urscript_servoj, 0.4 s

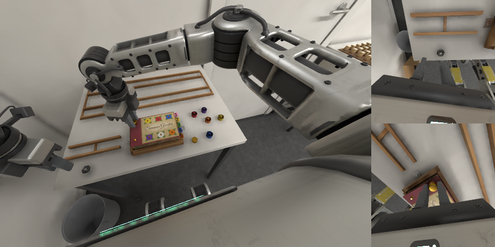R joints 91 -2 -99 78 -87 81 -168, 416 83 848, 0 -1 -100, 93 -38 0, 22. L joints 88 78 -95 135 85 -86 40, 304 280 864, 0 0 -100, -29 -96 0, 34. Torso joints 346. Base. Head -17 55. Camera 109 -21 1208, 55 -17 -82, -29 -96 0
servoj([1.5876, -0.0325, -1.7344, 1.3699, -1.5234, 1.4194, -2.9274]) # right
rq_move(205) # right
servoj([1.5391, 1.3615, -1.6502, 2.3539, 1.4882, -1.5006, 0.7047]) # left
rq_move(176) # left
set_torso([0.346])
set_base([0.000, 0.000, 0.0000])
set_head([-0.2971, 0.9595])

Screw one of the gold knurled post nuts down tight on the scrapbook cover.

servoj([1.5908, -0.0333, -1.7389, 1.3660, -1.5139, 1.4157, -2.2109]) # right
rq_move(255) # right
